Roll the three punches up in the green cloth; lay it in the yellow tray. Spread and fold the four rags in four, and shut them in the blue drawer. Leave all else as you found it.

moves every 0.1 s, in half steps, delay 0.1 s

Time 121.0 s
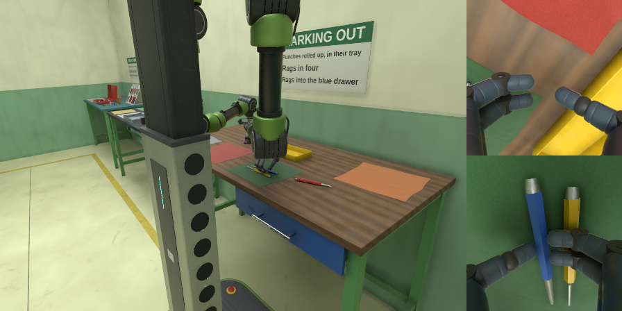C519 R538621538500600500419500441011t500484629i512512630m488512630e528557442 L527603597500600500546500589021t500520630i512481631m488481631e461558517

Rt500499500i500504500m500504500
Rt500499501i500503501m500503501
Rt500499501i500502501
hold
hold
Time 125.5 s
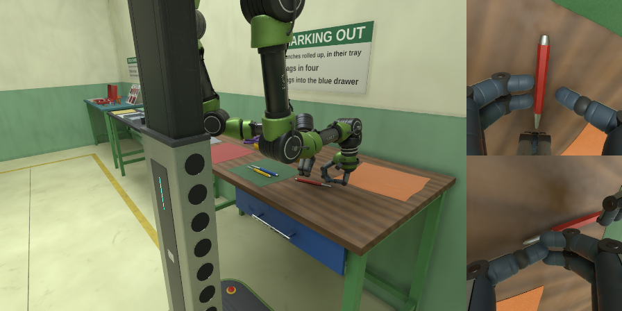C519 R594617495457585529430448548000t500496629i512504630m488504630e536557437 L578614507500600501556499583021t500520630i512481631m488481631e484555513

Rm500499500
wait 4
R499498501 L497498503
hold
hold
L496500502
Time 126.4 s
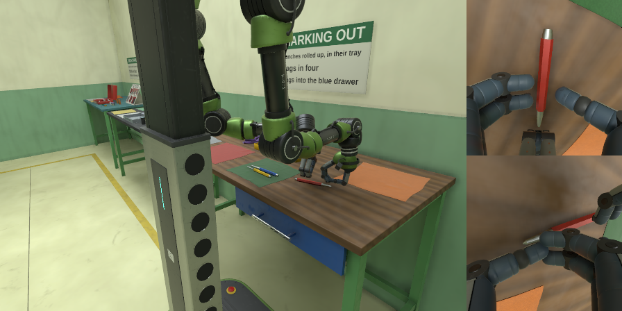C519 R595617495457585529430448548000t500496629i512504631m488504631e536557437 L578614507500600501556499583021t500520630i512481631m488481631e484555513

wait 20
R497500500
R497504500 L501506499
R499508499 L503514497499498499500
R499510499 L506520497
R501510499 L506524497
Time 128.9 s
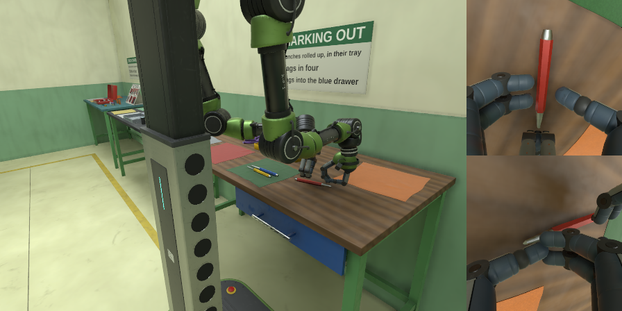C519 R595618495457585529430448548000t500496629i512504631m488504631e536557437 L579615507500600501556499583021t500520630i512481631m488481631e485554513

R501512499 L506524497
R501512499 L506524497
R499510499 L503518497499500501500
R499508499 L501514499
L499508499
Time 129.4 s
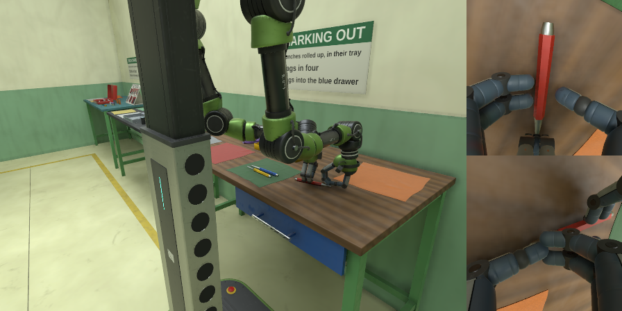C519 R595620495457585529430448548000t500496629i512504631m488504631e537557437 L580620506500600500555500583021t500520630i512481631m488481631e487554512

R497504500 L497506500t500499500i500501500
R497504500 L497506500
R497504500 L497506500m500501500
R497506500t500502498i500497498m500497498 L497506500
R497506500t500505497i500495497m500495497 L497506500
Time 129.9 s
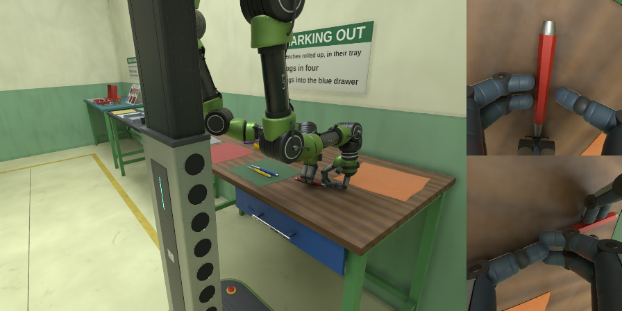C519 R595621495457585529430448548000t500496628i512504631m488504631e537557437 L580622506500600500555500583020t500519630i512482631m488482631e487554512

R497506500t500507495i500494496m500494496
R497506500t500506496 L497504500
Rt500502499i500498499m500497499
Rt500499501i500499500m500499500 L500502500
Rt500498502i500501501m500501501
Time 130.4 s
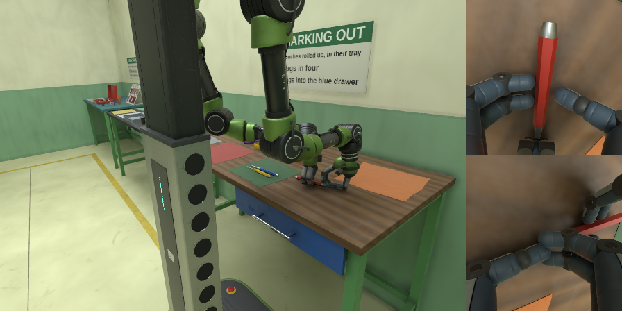C519 R595622495457585529430448548000t500498627i512504630m488503630e537557437 L580623506500600500555500583020t500519630i512482631m488482631e487554512

Rt500499501i500499500m500499500
Rt500503498i500497498m500496498
Rt500506496i500493496m500493496
Ri500494496m500494496
Rt500503497i500496497m500496497
Rt500499500i500499500m500499499
Rt500497502i500501501m500501501
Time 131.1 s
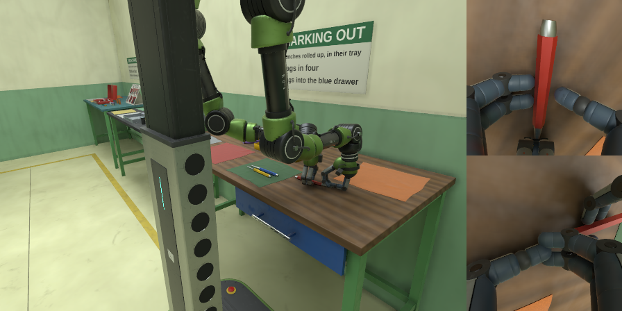C519 R595622495457585529430448548000t500498626i512503629m488503629e537557437 L580623506500600500555500583020t500519630i512482631m488482631e488554512

Rt500497502i500502501m500502501
Rt500499501i500500499m500499500 Lt500496500i500504500m500505500
Rt500504497i500495497m500495497 L497500500t500495500i500505500
Rt500509493i500491495m500491494 Lt500495500i500505500m500502500
Rt500508493i500492495 Lt500495500i500505500m500499500
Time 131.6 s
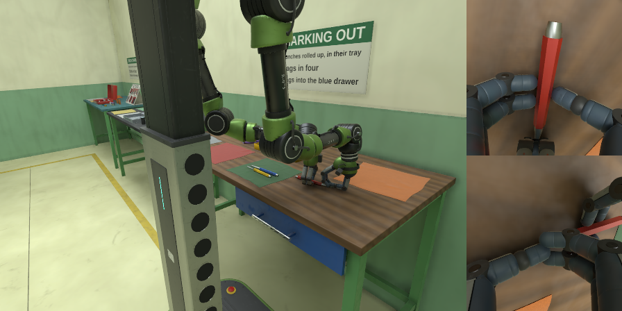C519 R595622495457585529430448548000t500498625i512503629m488502629e537557437 L580623506500600500555500583013t500515630i512486631m488485631e487554512

Rt500504497i500496498m500496497 Lt500498499i500502499m500503499
Rt500499500i500501500m500500499 Lt500493495i500506496m500508496
Rt500496503i500503502m500503502 Lt500488491i500509494m500512494
Rt500496503i500503502m500503502 Lt500487491i500510494m500512494
Lt500487492i500510495
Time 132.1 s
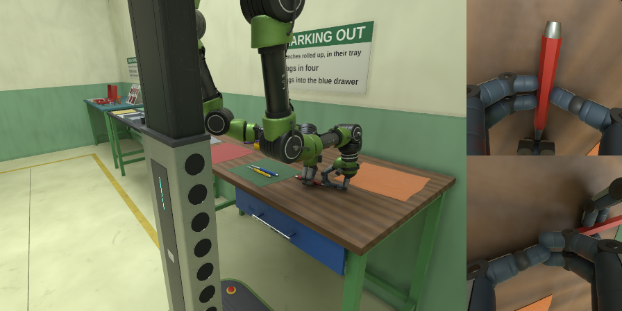C519 R595622495457585529430448548000t500497626i512504630m488504630e537557437 L580623506500600500555500583009t500513628i512487630m488487630e487554512

Rt500499501i500500499m500500499
Rt500504497i500496497m500496497 Lt500488493
Rt500508493i500492494m500492494
Rt500506495i500494496m500493496
Rt500501499i500498499m500498499
Rt500497502i500501501m500501501
Rt500495503i500503502m500503502
Rt500496503i500503502m500503502
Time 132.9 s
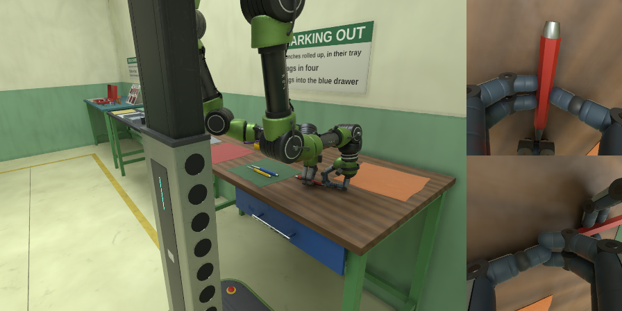C519 R595622495457585529430448548000t500496625i512504630m488504630e537557437 L580623506500600500555500583009t500513628i512487630m488487630e487554512

hold
Rt500500501i500499500m500499500
Rt500505497i500495497m500495497
Rt500509493i500491494m500491494
hold
Rt500504497i500496497m500496497
Rt500499501i500500501m500499500
R500494500t500496503i500503502m500503502
R501488499t500496503i500503502
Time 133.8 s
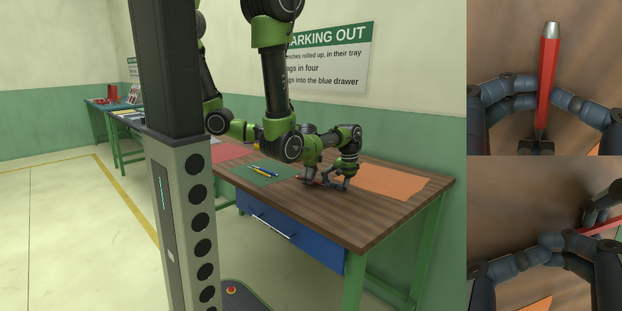C519 R595622495457585529430448548000t500497624i512503629m488503629e537557437 L580623506500600500555500583009t500513628i512487630m488487630e487554512

R504480493501498499500
R504476490501496496500
R496474483502488489500t500497501i500502500m500502500
R488476481501482482500t500494502i500504501m500505501 L497496500
R480478477502476474500t500490502i500509501m500510501 L497492500
